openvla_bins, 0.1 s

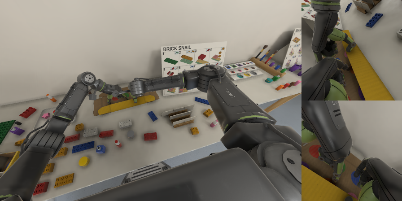R -112 -23 656, -3 57 82, -32 -79 53, 29, tips 16 17 107, 16 77 108, 6 44 74, -10 40 66, -22 39 60. L -204 5 648, 0 61 79, -95 24 -19, 71, tips 15 13 122, 15 -104 124, 6 -43 75, -10 -40 67, -21 -39 60. Base. Head -15 51. Camera 519, 0 -63 -78

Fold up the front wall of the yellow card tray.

128 126 125 127 128 128 74 128 128 128 128 128 128 128 128 128 128 128 128 128 128 128 128 128 128 128 128 128 150 129 127 128 128 128 128 128 128 128 128 128 128 128 128 128 128 128 128 128 128
